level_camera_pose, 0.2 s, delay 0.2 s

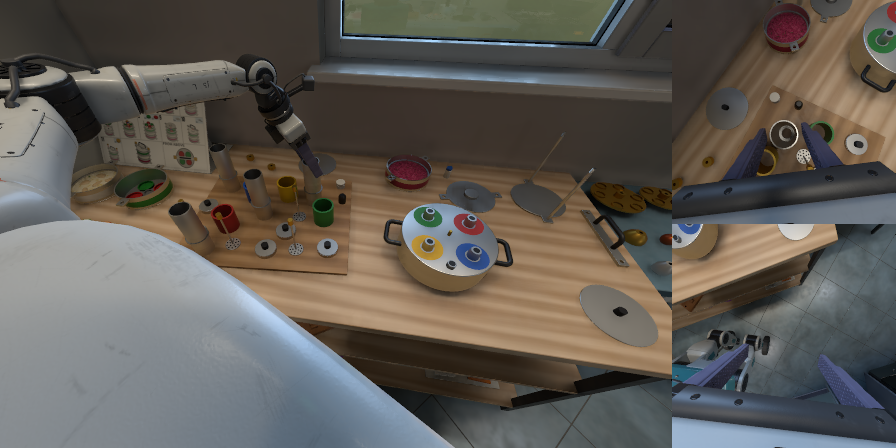R 400 253 -123, 0 100 0, 81 0 -59, 128. L -68 411 576, 32 93 19, 51 1 -86, 64. Base. Head 36 49. Camera 558, 0 75 66, 100 0 0
R600563219500600500581500441128 L483603394532593519551501414064 B500500500 E500500

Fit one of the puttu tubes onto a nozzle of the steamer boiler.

L483603394532593519551501414037
